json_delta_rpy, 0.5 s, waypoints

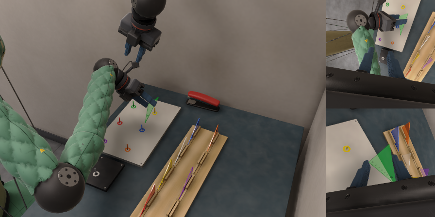R 684 -106 131, 69 -12 -71, 47 -67 57, 49. L 634 -201 404, -22 30 -93, 77 -53 -36, 30. Camera 591 -1094 931, 11 76 -64, 99 -15 -1

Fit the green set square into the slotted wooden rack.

{"right": {"position": {"x": 5.2, "y": -72.5, "z": 17.0}, "rotation": {"roll": -7.6, "pitch": -16.8, "yaw": 8.0}, "grip": 0.36}, "left": {"position": {"x": 84.6, "y": -2.8, "z": -83.3}, "rotation": {"roll": 3.4, "pitch": -0.3, "yaw": 14.8}}}
